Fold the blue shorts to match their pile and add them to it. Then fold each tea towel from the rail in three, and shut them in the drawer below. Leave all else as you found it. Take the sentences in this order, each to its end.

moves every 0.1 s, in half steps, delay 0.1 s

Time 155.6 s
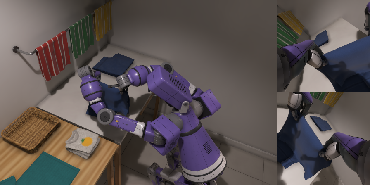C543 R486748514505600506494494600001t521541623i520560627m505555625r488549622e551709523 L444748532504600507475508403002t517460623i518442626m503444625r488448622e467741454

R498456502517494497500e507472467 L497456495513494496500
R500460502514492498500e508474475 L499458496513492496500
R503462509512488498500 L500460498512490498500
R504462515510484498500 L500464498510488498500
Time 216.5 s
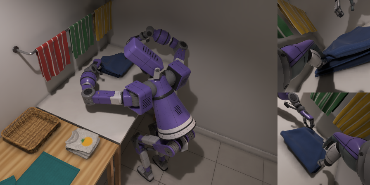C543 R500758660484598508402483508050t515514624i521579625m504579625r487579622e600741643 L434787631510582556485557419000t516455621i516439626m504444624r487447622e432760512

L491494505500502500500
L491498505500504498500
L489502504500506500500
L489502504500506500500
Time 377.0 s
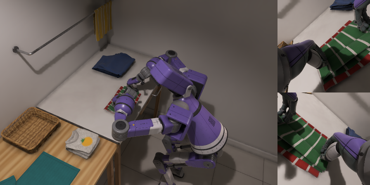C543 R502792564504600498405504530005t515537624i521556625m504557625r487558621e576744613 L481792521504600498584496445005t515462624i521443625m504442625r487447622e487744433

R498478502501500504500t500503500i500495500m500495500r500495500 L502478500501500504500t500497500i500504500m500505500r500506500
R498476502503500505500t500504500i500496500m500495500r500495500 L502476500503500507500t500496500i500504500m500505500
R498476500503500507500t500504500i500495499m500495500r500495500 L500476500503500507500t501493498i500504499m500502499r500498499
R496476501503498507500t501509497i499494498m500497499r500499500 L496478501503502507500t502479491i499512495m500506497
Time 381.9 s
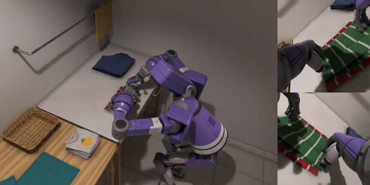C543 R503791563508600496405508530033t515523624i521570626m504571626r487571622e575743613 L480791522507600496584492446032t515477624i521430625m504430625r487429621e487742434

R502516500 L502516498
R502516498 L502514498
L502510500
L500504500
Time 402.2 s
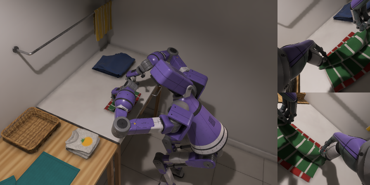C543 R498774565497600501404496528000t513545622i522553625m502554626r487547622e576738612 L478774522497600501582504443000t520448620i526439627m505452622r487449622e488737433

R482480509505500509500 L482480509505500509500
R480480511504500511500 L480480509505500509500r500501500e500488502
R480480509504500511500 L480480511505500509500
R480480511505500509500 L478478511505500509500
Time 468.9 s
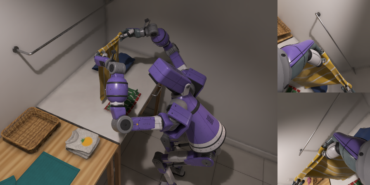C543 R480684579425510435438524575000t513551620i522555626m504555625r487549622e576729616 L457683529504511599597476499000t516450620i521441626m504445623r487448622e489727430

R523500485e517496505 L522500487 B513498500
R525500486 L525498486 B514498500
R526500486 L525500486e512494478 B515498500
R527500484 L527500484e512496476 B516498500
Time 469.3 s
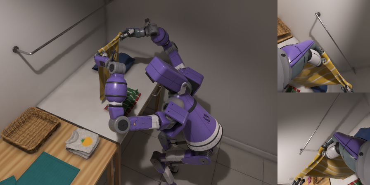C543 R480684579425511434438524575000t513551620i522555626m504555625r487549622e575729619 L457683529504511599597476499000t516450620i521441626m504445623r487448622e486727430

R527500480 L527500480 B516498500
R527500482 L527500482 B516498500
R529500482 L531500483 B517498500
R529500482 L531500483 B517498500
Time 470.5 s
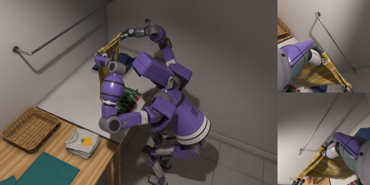C543 R480684579425510434438524575000t513551620i522555626m504555625r487549622e564727632 L457683529504511599597476499000t516450620i521441626m504445623r487448622e474727430

R523500485 L525500486 B514498500
R523500485 L523500485 B513498500
R522500487 L520500487 B512498501
R520500489 L520500489 B511499500
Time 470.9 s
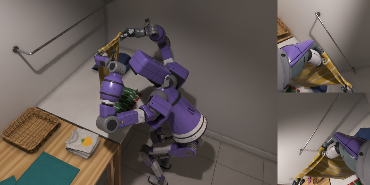C543 R480684579425511434438524575000t513551620i522555626m504555625r487549622e561726636 L457683529504511599597476499000t516450620i521441626m504445623r487448622e470727431

R516500490 L518500491 B510499500
R514500490 L516498490e510496487 B509499500
R513500492 L513498492 B507499500
R511500494 L511500494 B506499500
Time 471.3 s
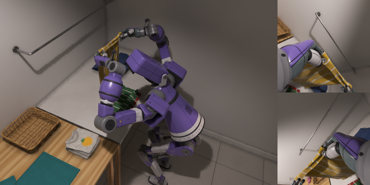C543 R480684579425511434438524575000t513551620i522555626m504555625r487549622e559725638 L457683530504511599597476499000t516450620i521441626m504445623r487448622e468727431

R509500493 L509500493 B505499500
R507500495 B504500500
L502500498
L502500498
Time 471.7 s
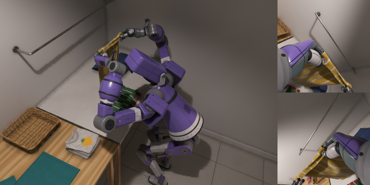C543 R480684580425511434438524575000t513551620i522555626m504555625r487549622e558725639 L456683530504511599597476499000t516450620i521441626m504445623r487448622e467726432

hold
hold
hold
hold
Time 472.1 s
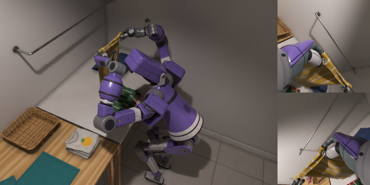C543 R480684579425511434438524574000t513551620i522555626m504555625r487549622e558725639 L457683530504511599597476499000t516450620i521441626m504445623r487448622e467726431

R500500500500502500500
hold
hold
hold
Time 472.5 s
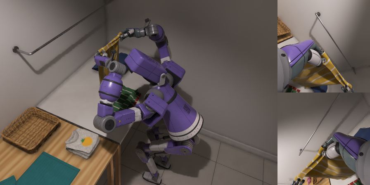C543 R480684579425511435438524575000t513551620i522555626m504555625r487549622e558725639 L457683530504511599597476499000t516450620i521441626m504445623r487448622e467726431

hold
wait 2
R500506500 L500506500
R500512500 L500512500
R498518500 L500518500
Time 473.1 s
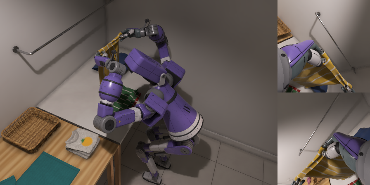C543 R480685579425511435438524575000t513551620i522555626m504555625r487549622e558726639 L457684530504511599597476499000t516450620i521441626m504445623r487448622e467727431

R498524500 L498524500
R496530501 L496530499
R493536503 L496534501
R491538503500498500500 L493538503
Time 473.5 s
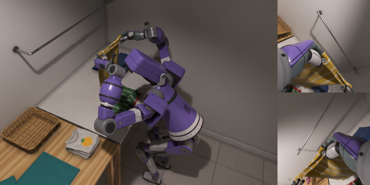C543 R479690579425511435438524575000t513551620i522555626m504555625r487549622e560728640 L456689530504511599597476499000t516450620i521441626m504445623r487448622e468730429

R491536505 L491538505
R489534506 L487536504500498500500
R485532508498500498500 L485532506
R478532509499502496500 L478530511498498498500
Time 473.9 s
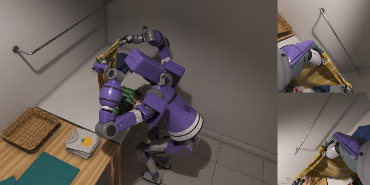C543 R477699581425511434438524574000t513551620i522555626m504555625r487549622e562734642 L454698531503511599597476500000t516450620i521441626m504445623r487448622e470735425

R474530512 L472528514
R470528513500502498500 L469528515498500498500
R467526517499502496500 L467526515498498498500
R467526515e496510501 L468528513498498498500
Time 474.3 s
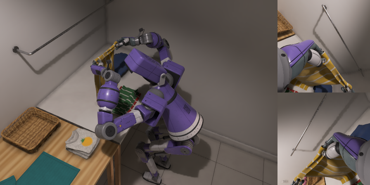C543 R471704583425512435439525575000t513551620i522555626m504555625r487549622e561736642 L448703533503512599597474500000t516450620i521441626m504445623r487448622e469736426

R470528513498502498500e498508502 L470526513498498498500e498504502
R474526514500504498500 L472526514498498498500
R472526514501502496500 L474526514498498498500
R472528514499502496500 L472528512498496498500
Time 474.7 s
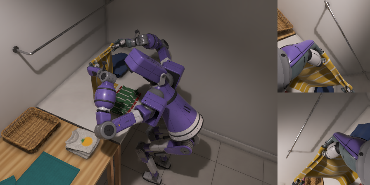C543 R464711587424514436441527576000t514551620i522555626m504555625r487549622e560739642 L441709537501513599596473502000t516450620i521441626m504445623r487448622e467738428

R472528514 L472528514498496498500
R472528514498504498500 L472528514498498498500
R472526514501504496500 L474528514498498498500
R472526512 L472526512496496497500
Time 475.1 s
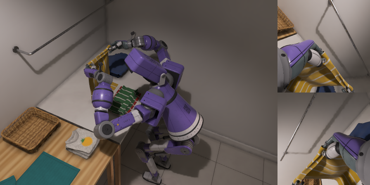C543 R458717590423515438443529577000t514551620i522555626m504555625r487549622e557741642 L435716540500515599596471504000t516450620i521441626m504445623r487448622e465740430

R474526512498502498500 L472526512
R474528514498504498500 L472528514498498498500
R472528514499504496500 L472528514498498498500
R472528514 L472526514498496498500
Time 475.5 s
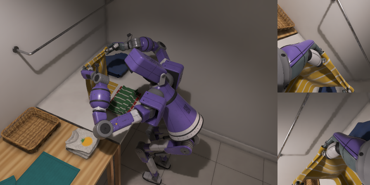C543 R453722592423516439445530578000t514551620i522555626m504555625r487549622e555744642 L430721542499516599595470506000t516450620i521441626m504445623r487448622e464742431

R472526514501502496500 L472528514498496498500
R472526514e490504498 L474526514498498498500
R472526514498504498500 L474526514498498498500
R474526514498504498500 L472526514498498498500
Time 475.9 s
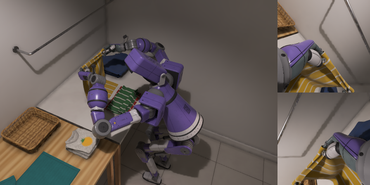C543 R446728595422518440447532578000t514551620i522555626m504555625r487549622e552746641 L423727546497518598594468509000t516450620i521441626m504445623r487448622e461745435

R471528516499504496500 L471528516496498497500e492500511
R472526514501502496500 L472528514496496497500e492500513
R472526514501502496500 L472524514
R474526512 L474526514498498498500
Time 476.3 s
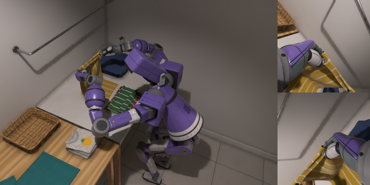C543 R440734598421520441449533579000t514551620i522555626m504555625r487549622e549748641 L417733549495520598594467511000t516450620i521441626m504445623r487448622e459746438

R474524512498502498500 L474524512498498498500
R480518513498504498500 L478520509498498498500
R484516510 L483514507
R487512506500502498500 L489510506500498500500
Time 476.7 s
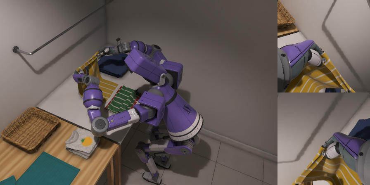C543 R435738601421520442451535580000t514551620i522555626m504555625r487549622e547750640 L412737551495521598593466512000t516450620i521441626m504445623r487448622e458747440

R491508505 L491508505
R495504503
L498502502
hold
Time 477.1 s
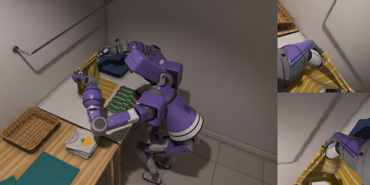C543 R434739601421521443451535580000t514551620i522555626m504555625r487549622e545751640 L411738552494521598593466513000t516450620i521441626m504445623r487448622e457748442

hold
hold
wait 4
R493502503 L494502501
R485504506 L487504506498500498500
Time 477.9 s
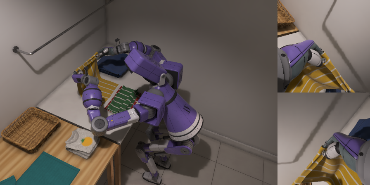C543 R434739601421521443451535580000t514551620i522555626m504555625r487549622e545751640 L411738552494521598593466513000t516450620i521441626m504445623r487448622e457748442

R478508509 L478508511498498498500
R472510512500502498500 L472510514
R465514517e479498493 L465514517498498500500
R460516520500502498500 L461516518
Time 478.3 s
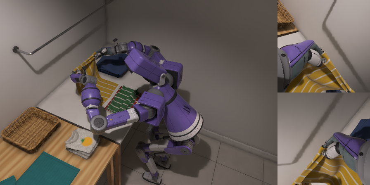C543 R428741604421522443452535580000t514551620i522555626m504555625r487549622e541751638 L406740554493522597593465514000t516450620i521441626m504445623r487448622e455749446

R458516520498502498500 L458518520498498498500
R456520520 L456520520
R456522520500502498500 L456520520498496498500e489500531
R460522520501504496500 L461522518e489498531
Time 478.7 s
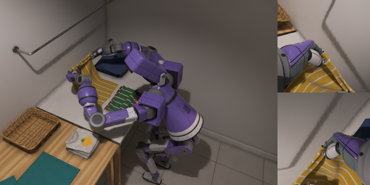C543 R419745608421523444453536581000t514551620i522555626m504555625r487549622e535752636 L396744559493523597592464515000t516450620i521441626m504445623r487448622e453750452

R463520518 L463520518498498500500
R465520517500504498500 L465522517498498500500
R465522517 L465522517498496498500
R467522515500502498500 L467524515498496498500
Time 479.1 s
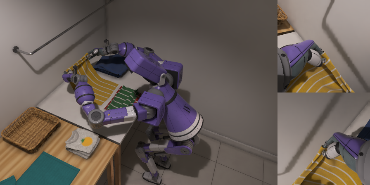C543 R412749611420524445455537582000t514551620i522555626m504555625r487549622e531753634 L390748562492524597592463517000t516450620i521441626m504445623r487448622e451750457

R471522516499502496500 L472522514498498498500
R474522512e481496489 L474522512498498498500
R476522512500504498500 L474524512498496498500
R476522510500504498500 L478524513
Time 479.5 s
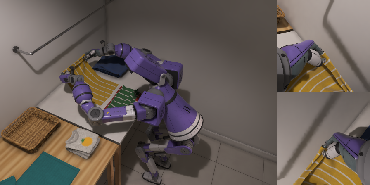C543 R405754615420526446457538582000t514551620i522555626m504555625r487549622e525753630 L382754565491526596590462519000t516450620i521441626m504445623r487448622e450752464

R478524511 L480524509498498500500
R480524509500502498500 L480524509496498499500
R484522510501504496500 L483524507496496497500
R487524508 L487524508
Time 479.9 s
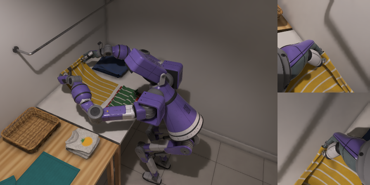C543 R400759617419527448459538583000t514551620i522555626m504555625r487549622e522755628 L378759568489528595590461521000t516450620i521441626m504445623r487448622e449753469

R487524506500502498500 L489524506498496498500
R489524504500502498500 L491524505
R491524505499502496500 L493524505498498500500e499502508
R493526503 L493526503498498500500
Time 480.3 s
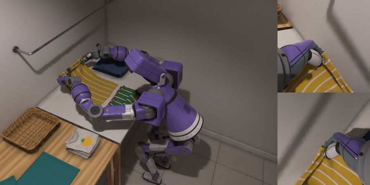C543 R398765618419529449461539583000t514551620i522555626m504555625r487549622e520757626 L376764569488529595589460524000t516450620i521441626m504445623r487448622e449755471

R495526503500504498500 L496524501498498498500
R498524502501504496500 L498526502497498495500
R500524500497502491500 L502526502495498491500
R502528500494502485500 L504530501492498487500
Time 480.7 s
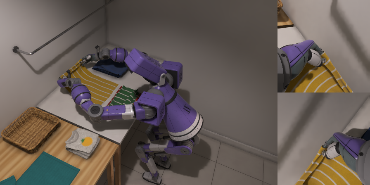C543 R397769619419530450463540584000t514551620i522555626m504555625r487549622e519758625 L375769569487531594588459525000t516450620i521441626m504445623r487448622e449756472

R504528501493502483500 L506530499490498484500
R506524499493502483500 L508526499490498484500
R509518497493502483500e494484497 L510520498490498484500
R513510494495502481500e494482497 L515512496490498484500
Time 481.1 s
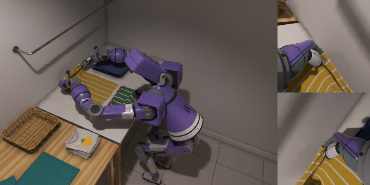C543 R398775619422537450470548582000t514551620i522555626m504555625r487549622e518758624 L376775569489538592583452529000t516450620i521441626m504445623r487448622e449756474

R520506491497502481500e500482502 L521506493488496484500
R526506488495502481500e503488505 L526504492488496484500
R530504489495504481500 L530504489488498484500
R530502487495504481500 L532504487490498484500
